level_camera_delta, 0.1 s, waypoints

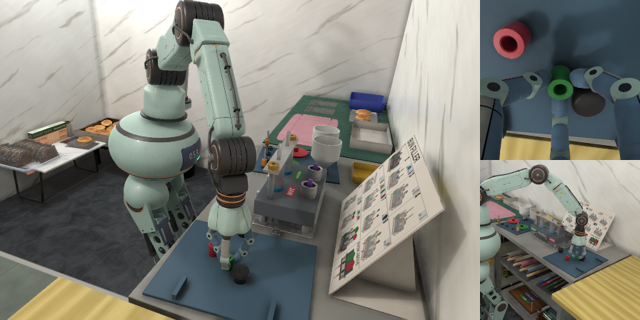R 0 503 578, 0 100 0, 79 0 -61, 21, tips 0 -18 146, 16 10 146, -16 9 146. Base. Camera 543, 2 41 91, 100 -5 0

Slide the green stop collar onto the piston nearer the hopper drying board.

R503475506500500500484t500506497i493495496m506497497 B499500500
